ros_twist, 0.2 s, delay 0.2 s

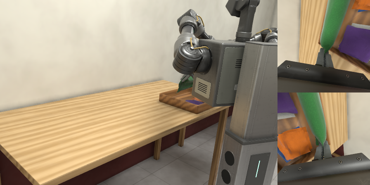R 636 -208 983, 57 30 -76, 68 35 65, 4. L 528 -4 982, 57 30 -76, -68 -36 -64, 3. Base. Camera -885 829 1346, 90 -34 -28, -33 -94 7

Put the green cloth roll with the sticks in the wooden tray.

right_twist: {linear: {x: 0.007, y: 0.003, z: -0.052}, angular: {x: 0.00, y: 0.00, z: 0.00}}
right_gripper: {position: 0.000}
left_twist: {linear: {x: 0.008, y: -0.003, z: -0.050}, angular: {x: 0.00, y: 0.00, z: -0.05}}
left_gripper: {position: 0.005}
cmd_vel: {linear: {x: 0.000, y: 0.000}, angular: {z: 0.00}}
